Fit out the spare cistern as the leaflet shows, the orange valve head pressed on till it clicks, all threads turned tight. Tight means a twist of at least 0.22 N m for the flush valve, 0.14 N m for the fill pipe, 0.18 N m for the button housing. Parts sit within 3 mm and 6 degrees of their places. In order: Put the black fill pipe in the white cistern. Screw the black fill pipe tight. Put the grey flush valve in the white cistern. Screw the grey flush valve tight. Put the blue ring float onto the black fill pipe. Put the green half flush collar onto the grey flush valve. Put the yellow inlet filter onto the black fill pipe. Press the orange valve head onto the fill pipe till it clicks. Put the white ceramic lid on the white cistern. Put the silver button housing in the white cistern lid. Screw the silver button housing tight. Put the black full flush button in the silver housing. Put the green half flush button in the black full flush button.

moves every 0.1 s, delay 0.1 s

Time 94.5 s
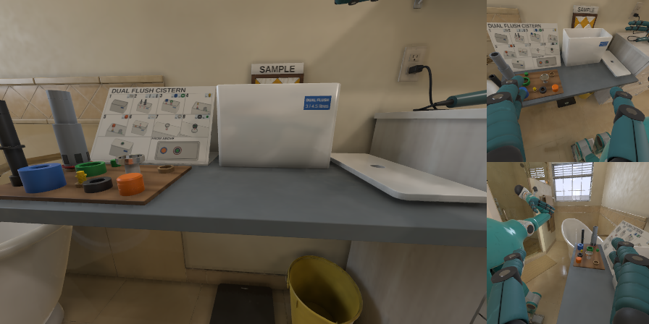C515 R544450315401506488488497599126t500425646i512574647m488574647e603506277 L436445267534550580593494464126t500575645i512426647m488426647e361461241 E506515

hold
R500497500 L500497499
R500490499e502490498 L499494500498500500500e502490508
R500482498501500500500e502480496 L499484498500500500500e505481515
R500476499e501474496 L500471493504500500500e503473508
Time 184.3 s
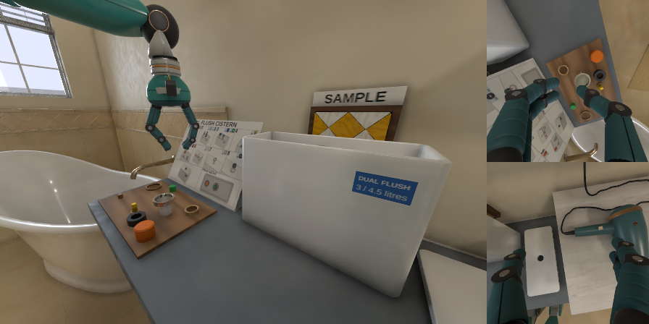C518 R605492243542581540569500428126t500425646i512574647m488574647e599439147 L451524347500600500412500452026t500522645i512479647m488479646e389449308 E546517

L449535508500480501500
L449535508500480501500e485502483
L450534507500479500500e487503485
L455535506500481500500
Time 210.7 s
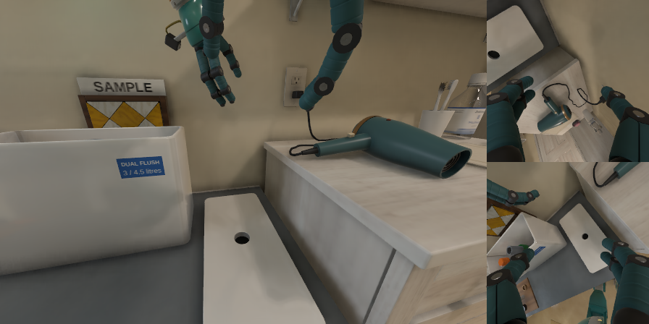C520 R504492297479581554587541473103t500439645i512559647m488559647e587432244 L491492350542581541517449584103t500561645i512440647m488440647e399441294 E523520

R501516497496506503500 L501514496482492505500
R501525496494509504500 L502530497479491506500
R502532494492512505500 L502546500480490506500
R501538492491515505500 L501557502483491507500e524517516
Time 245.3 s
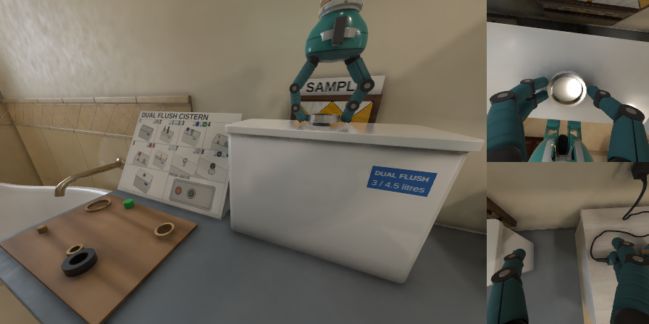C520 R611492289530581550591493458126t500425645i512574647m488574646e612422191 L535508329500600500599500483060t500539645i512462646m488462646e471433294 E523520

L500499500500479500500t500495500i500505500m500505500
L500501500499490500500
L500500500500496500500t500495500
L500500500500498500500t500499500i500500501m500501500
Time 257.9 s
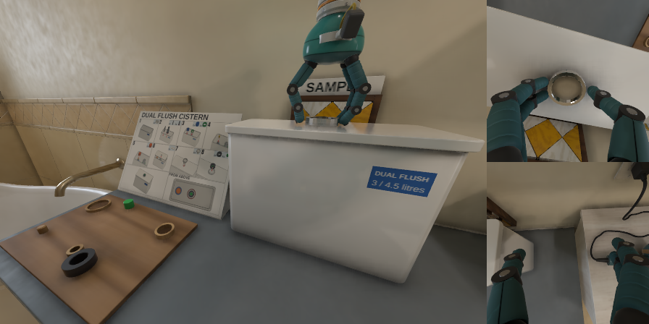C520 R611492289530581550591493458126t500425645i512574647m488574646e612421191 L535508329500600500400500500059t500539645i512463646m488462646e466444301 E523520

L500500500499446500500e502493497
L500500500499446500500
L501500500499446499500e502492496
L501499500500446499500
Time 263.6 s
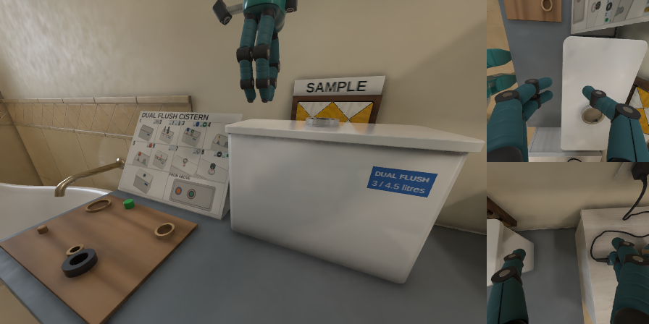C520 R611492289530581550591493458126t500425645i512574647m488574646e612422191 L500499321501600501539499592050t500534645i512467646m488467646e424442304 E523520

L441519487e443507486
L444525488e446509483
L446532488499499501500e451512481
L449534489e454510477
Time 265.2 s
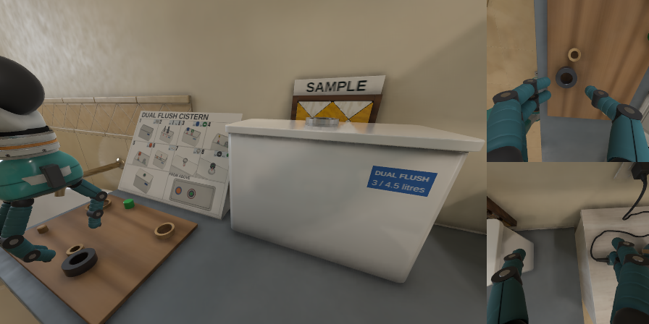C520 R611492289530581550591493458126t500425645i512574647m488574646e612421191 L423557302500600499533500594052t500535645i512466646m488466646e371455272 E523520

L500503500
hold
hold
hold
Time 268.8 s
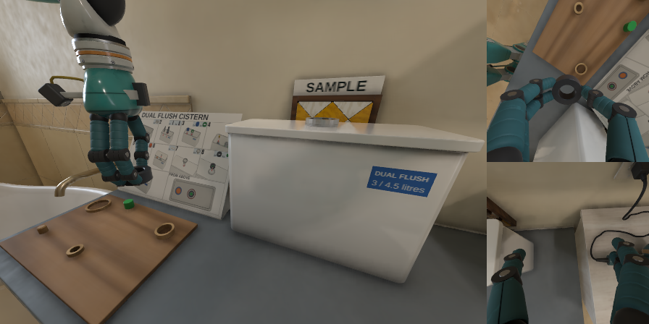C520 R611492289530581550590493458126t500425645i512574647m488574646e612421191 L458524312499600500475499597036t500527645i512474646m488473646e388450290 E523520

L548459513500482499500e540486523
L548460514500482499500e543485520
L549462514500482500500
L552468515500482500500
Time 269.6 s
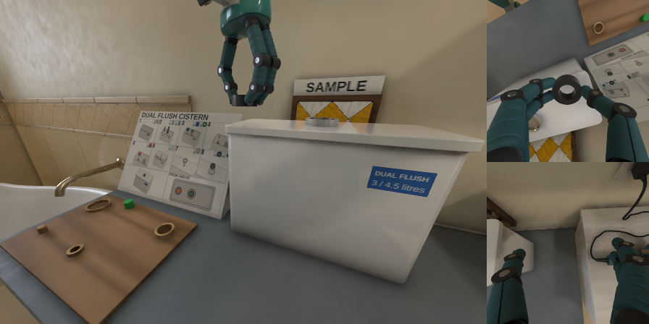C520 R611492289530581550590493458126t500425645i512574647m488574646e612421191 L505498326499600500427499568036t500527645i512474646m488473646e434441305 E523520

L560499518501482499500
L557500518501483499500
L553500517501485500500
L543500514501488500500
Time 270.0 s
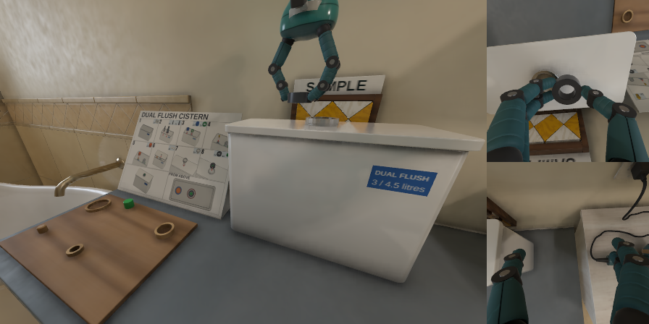C520 R611492289530581550591493458126t500425645i512574647m488574646e612421191 L530498334499600499412499547036t500527645i512474646m488473646e464444302 E523520

L531501510502491499500
L517501507502495499500
L506501503501498500500
L501501502
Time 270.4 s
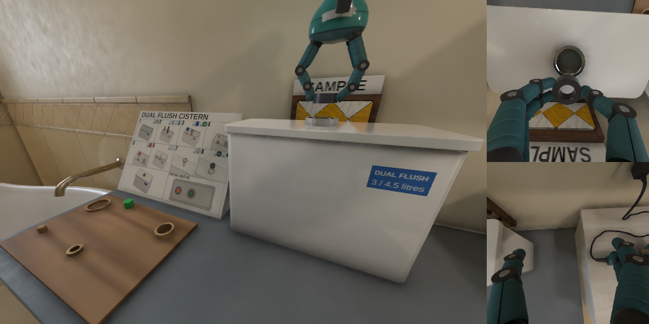C520 R611492289530581550591493458126t500425645i512574647m488574646e612421191 L539498337499600500408499538036t500527645i512474646m488473646e477447297 E523520

hold
hold
L500500500
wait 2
L495503490
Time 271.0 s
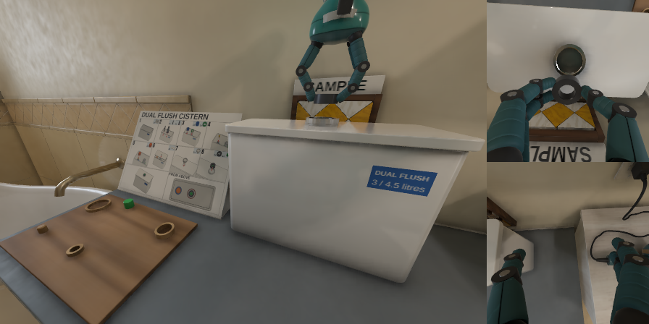C520 R611492289530581550591493458126t500425645i512574647m488574646e612421191 L539499337499600501408499539036t500527645i512474646m488473646e477447297 E523520

L490508481e471491512
L489511481500499499500e474493510
L492512485e482499507
L496512492499500500500
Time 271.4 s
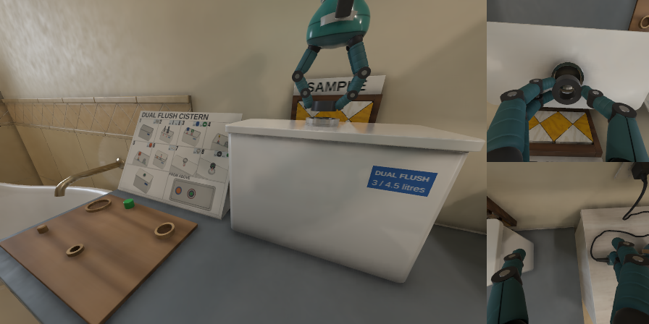C520 R611492289530581550591493458126t500425645i512574647m488574646e612421191 L535503330500600501407499538036t500527645i512474646m488473646e466445301 E523520

L499513497
L501506500
L500503501i500514496
hold
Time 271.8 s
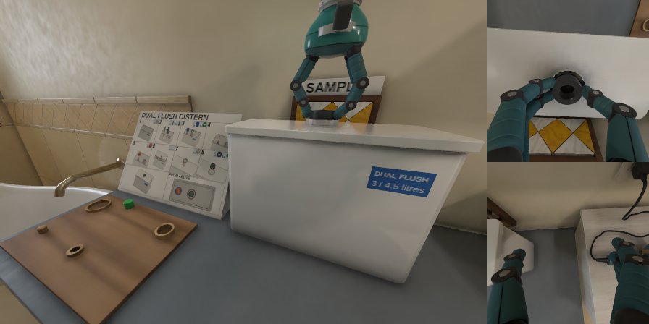C520 R611492289530581550591493458126t500425645i512574647m488574646e612421191 L535506329500600500408500538036t500527645i512475646m488473646e466447302 E523520

hold
hold
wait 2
L500500500500500500500
hold
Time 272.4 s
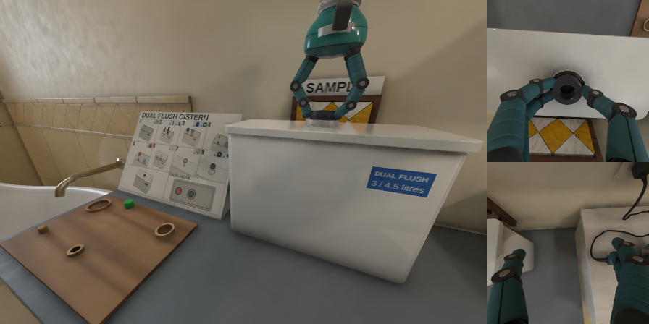C520 R611493289530581550591493458126t500425645i512574647m488574646e612421191 L535506329500600500408500538036t500527645i512475646m488473646e465447302 E523520

hold
hold
Lt500487497i500509498m500510498
Lt500498500i500502500m500502500
Lt500501500i500499500m500499500
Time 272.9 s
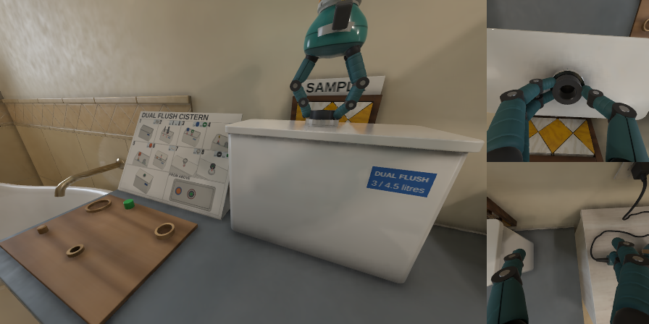C520 R611492289530581550591493458126t500425645i512574647m488574646e612421191 L535506329500600500408500538038t500528646i512474646m488473646e465447302 E523520

Lt500502500i500497500m500497500
Lt500503500i500496500m500496500
hold
Lt500501499
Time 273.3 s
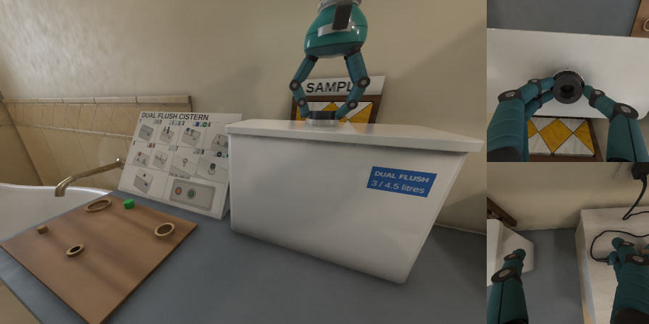C520 R611492289530581550591493458126t500425645i512574647m488574646e612421191 L535506329500600500408500538044t500532646i512471646m488470646e465447302 E523520

Li500498500
L500496500t500501500i500498500
L500485500500501501500
L490478502t500496500i500504500m500505500
L469482505500502500500t500495500
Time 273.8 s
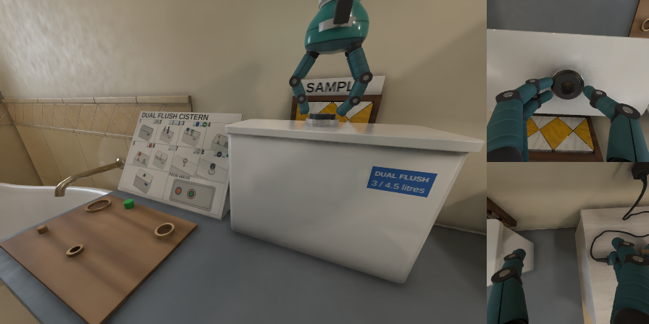C520 R611492289530581550591493458126t500425645i512574647m488574646e612421191 L535501329499600500408499539046t500533645i512469646m488469646e465444301 E523520

L449489509500503500500t500495500m500505500e448489510
L438496511500503500500t500496500i500504500m500504500e439492509
L436500511500502500500t500495499i500504500m500504500e438497505
L436505511499502500500t500499500i500501500m500501500e440501501
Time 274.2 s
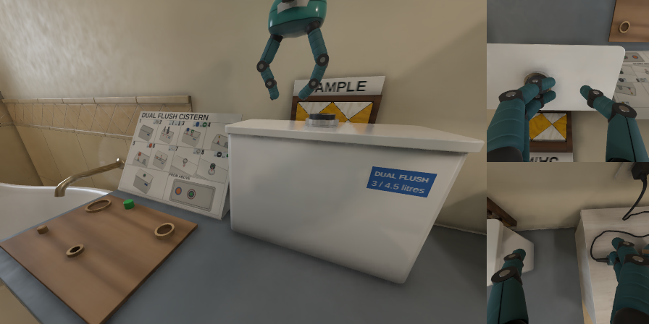C520 R611492289530581550591493458126t500425645i512574647m488574646e612421191 L512497332500600501409499542035t500526645i512474646m488475646e439441305 E523520

L437507510499503500500t500495499i500503499m500504499
L437514510499503501500t500500501i500501500m500500501
L439518511500503500500i500500501m500499501
L441523511500503500500e453510489
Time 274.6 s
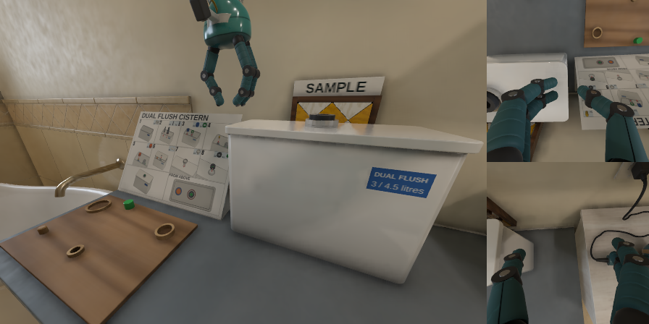C520 R611493289530581550591493458126t500425645i512574647m488574646e612421191 L484502337500600500411500546030t500524645i512477646m488477647e414445302 E523520

L443529510500503500500t500501500e458509487
L446534510500502501500
L448536510500502501500
L449539509500503500500
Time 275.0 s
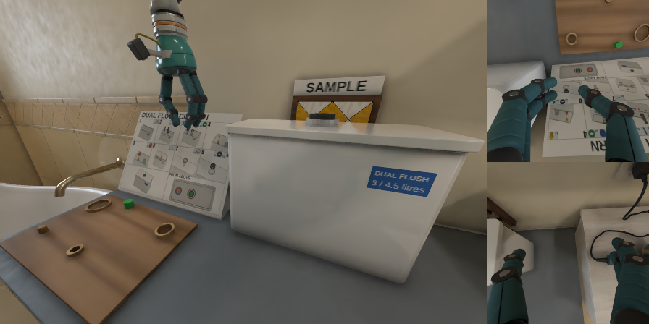C520 R611492289530581550591493458126t500425645i512574647m488574646e612421191 L459515341500600500413500550032t500525646i512476647m488476647e397449296 E523520

L449540509500503500500
L449540509500502500500
L450540509500502500500e482508488
L450540509500503500500
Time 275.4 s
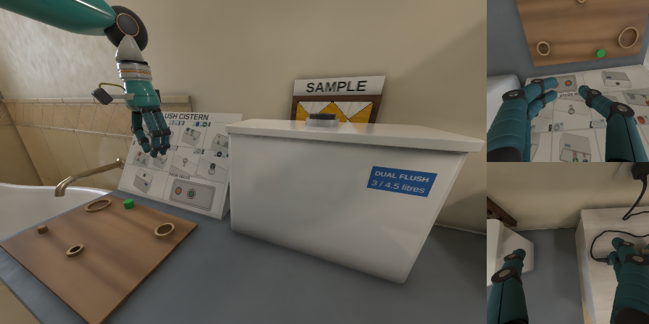C520 R611492289530581550591493458126t500425645i512574647m488574646e612421191 L436533344500600500415500553032t500525646i512476647m488476647e387455290 E523520

L452540509501503500500
L459543507
L470540506501501500500
L484531503
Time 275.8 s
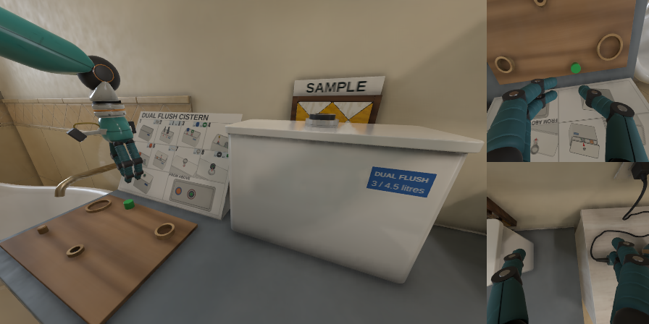C520 R611493289530581550591493458126t500425645i512574647m488574646e612421191 L417551347501600500417501556032t500525646i512476647m488476647e383461288 E523520

L495521501
L500510500
L500503500
hold
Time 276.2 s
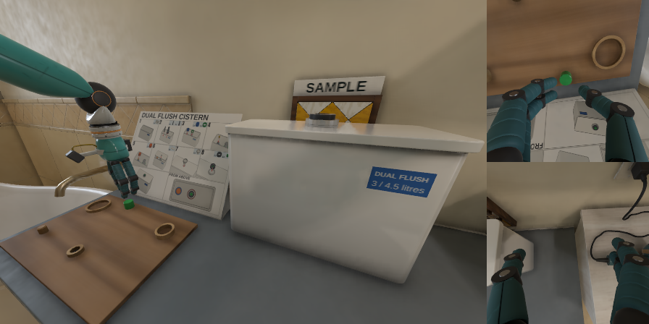C520 R611493289530581550591493458126t500425645i512574647m488574646e612421191 L414559347501600500418500557032t500525646i512476647m488476647e384464289 E523520

L500501500
hold
hold
hold
L500508498499500501500
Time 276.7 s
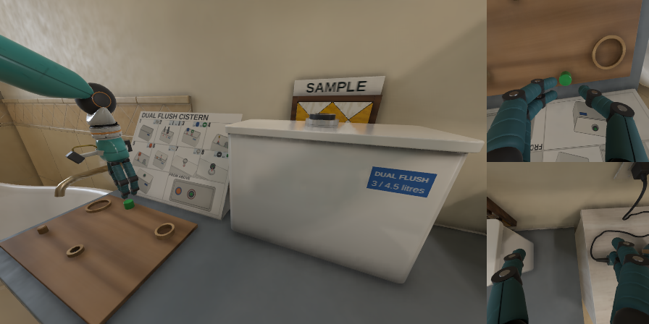C520 R611493289530581550591493458126t500425645i512574647m488574646e612421191 L414559347501600500418500557032t500525646i512476647m488476647e384464289 E523520

L500517496t500499500i500501500m500502500
L500521496i500502500
L500518498
L500510499t500499500
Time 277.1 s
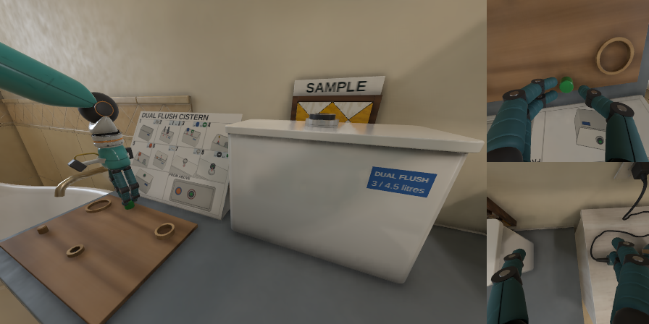C520 R611493289530581550591493458126t500425645i512574647m488574646e612421191 L414566346500600499418500557030t500524646i512477647m488477647e385467291 E523520

L500503500
hold
Lt500496500i500505500m500505500
Lt500495500i500506500m500506500
Lt500495500i500506500m500506500
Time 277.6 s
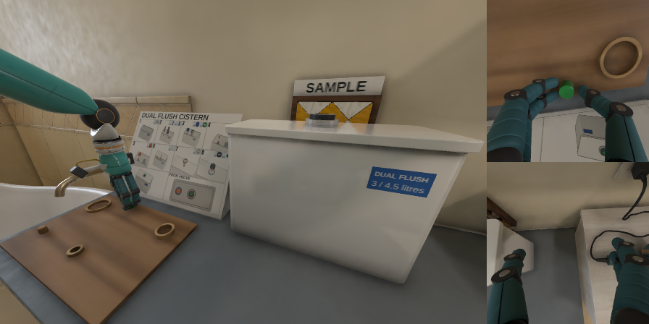C520 R611493289530581550591493458126t500425645i512574647m488574646e612421191 L414568346500600499418500557025t500522645i512480647m488480647e385468291 E523520

Lt500495500i500505500m500505500
Lt500496499i500504499m500505499
Lt500489496i500508497m500510496
Lt500486493i500510495m500513494
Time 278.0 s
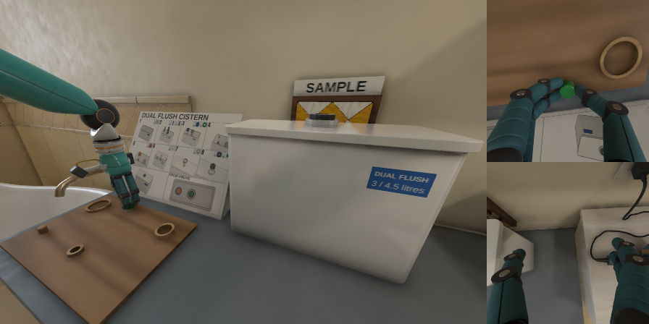C520 R611493289530581550591493458126t500425645i512574647m488574646e612421191 L414568346500600499418500557017t500518646i512485647m488483648e385468291 E523520

Lt500488495i500507497m500511495
Li500507498m500512496
Lt500488496
Lt500487495i500508497m500513495
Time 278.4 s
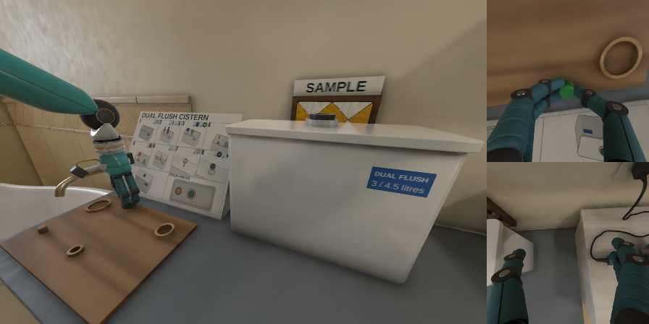C520 R611493289530581550591493458126t500425645i512574647m488574646e612421191 L414568346500600499418500557014t500517645i512487646m488484647e385468291 E523520

Li500508497m500513495
Lt500488496
Lt500489496i500507498m500512496
hold
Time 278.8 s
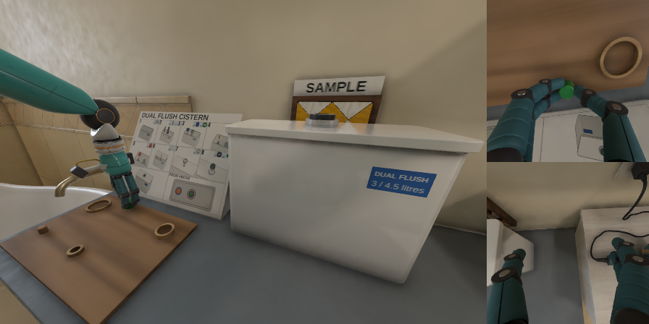C520 R611493289530581550591493458126t500425645i512574647m488574646e612421191 L414568346500600499418500557014t500517645i512487646m488484647e385468291 E523520

hold
L500487500t500490496i500505498m500511496e498490497
L501473499
L511459498500499500500t500491496m500510496
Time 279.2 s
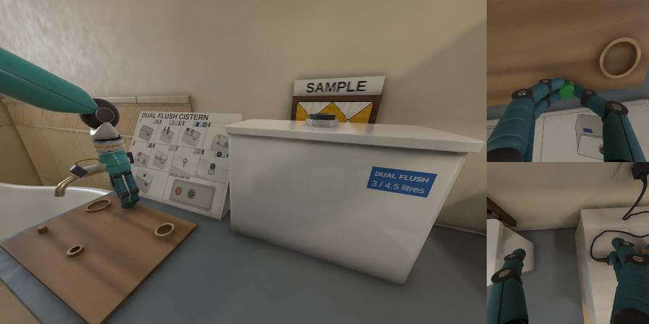C520 R611492289530581550591493458126t500425645i512574647m488574646e612421191 L414564346500600500418500557014t500517645i512487646m488484647e384464290 E523520

L523452497500498500500t500491497
L536451496500497500500m500511496
L545456495499497500500t500488496i500507498m500512496
L549458495499498500500t500486494i500508497m500513495e517486511
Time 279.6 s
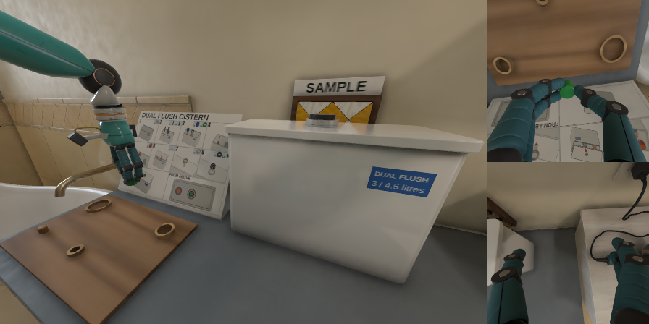C520 R611492289530581550591493458126t500425645i512574647m488574646e612421191 L426543345500600500416500554014t500517645i512487646m488484647e385457289 E523520

L550458494499498500500t500488496i500506498m500512496
L550457494499497500500t500491497i500504499m500510497
L550457494
L549458494500498500500
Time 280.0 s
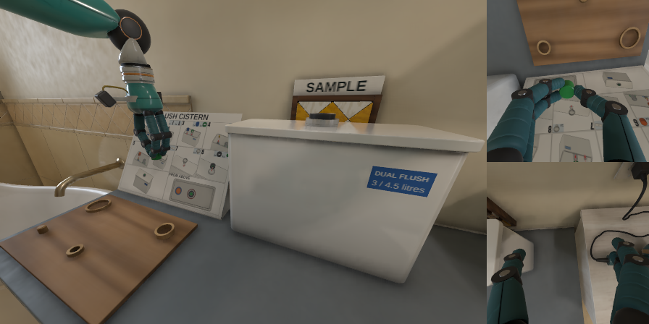C520 R611492289530581550591493458126t500425645i512574647m488574646e612421191 L448524343500600500414500550014t500517645i512487646m488484647e395452295 E523520

L550459495500497500500t500492497m500510497e532484513
L552462494499497500500i500504498e537484513
L554465494499498500500t500493498m500509497e541486513
L557470494500498500500i500503499e546488512
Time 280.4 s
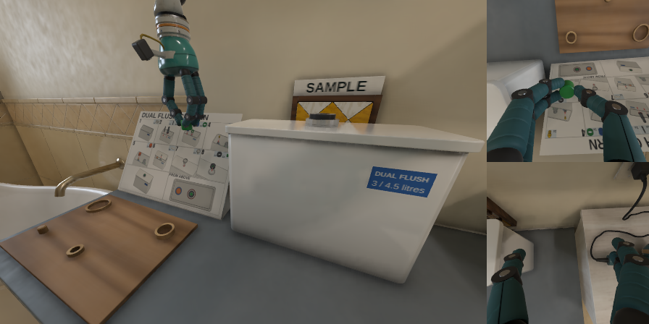C520 R611492289530581550591493458126t500425645i512574647m488574646e612421191 L471507341499600499412500547015t500517645i512487646m488484647e411445301 E523520

L559475494500497500500e550490510
L562480494500497499500m500508497e554491507
L563488493500498500500
L564493493500498500500
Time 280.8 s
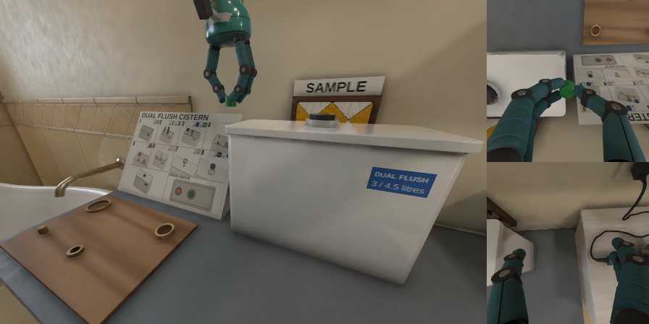C520 R611493289530581550591493458126t500425645i512574647m488574646e612421191 L498497339500600499410500543015t500517646i512487646m488484647e435442305 E523520

L564497493500497499500t500494497i500502499
L563499494501497499500i500503499e563503491
L559499494501498500500t500493497e562503485
L546500495501499500500t500490496i500505498m500510496e551505484
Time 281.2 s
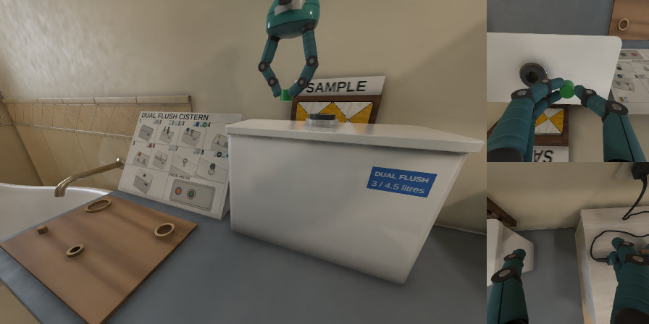C520 R611492289530581550590493458126t500425645i512574647m488574646e612421191 L526496336499600499408500540015t500517645i512487646m488484647e464443301 E523520

L530502497t500487495i500508497m500513495
L515500499501499499500t500488496i500506498m500512496
L505501500t500490496i500504498m500510496
L501500501
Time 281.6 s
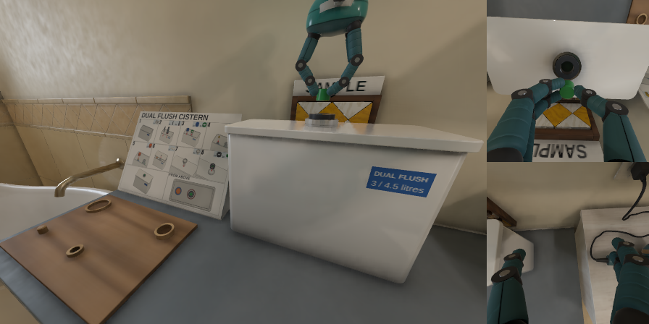C520 R611493289530581550591493458126t500425645i512574647m488574646e612421191 L537496335499600499408500538014t500517645i512487646m488484647e473445298 E523520

Lt500491497i500504499
L501500500i500505499
Lt500490497m500511496
hold
